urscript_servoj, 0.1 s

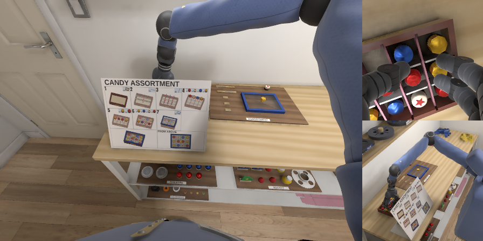R joints 108 9 -106 97 -62 13 105, 736 189 62, 5 21 -98, 24 95 22, 33, tips 0 -28 177, 15 27 178, -15 27 179. Torso joints 520. Base. Camera 135 7 553, 66 8 -75, 11 -99 0
servoj([1.8903, 0.1644, -1.8579, 1.7008, -1.0786, 0.2264, 1.8284])
rq_move(201)
set_thumb([0.000, -0.028, 0.177])
set_index([0.015, 0.027, 0.178])
set_middle([-0.015, 0.027, 0.179])
set_torso([0.520])
set_base([0.000, 0.000, 0.0000])

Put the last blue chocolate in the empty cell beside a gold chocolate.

servoj([1.8935, 0.1650, -1.8564, 1.6999, -1.0812, 0.2309, 1.8271])
rq_move(200)
set_middle([-0.015, 0.027, 0.178])
set_base([0.000, 0.000, 0.0004])
